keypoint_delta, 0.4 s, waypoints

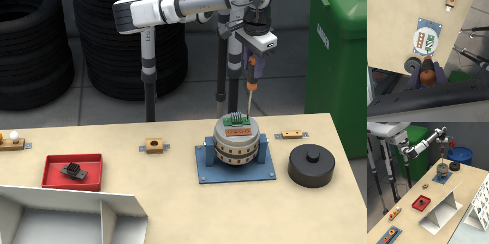R 177 935 1237, 1 100 -1, -54 1 84, 31. Base. Camera 1261, 0 67 74, 100 0 0

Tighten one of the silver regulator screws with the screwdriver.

R495500502514501543485501459 B500500500
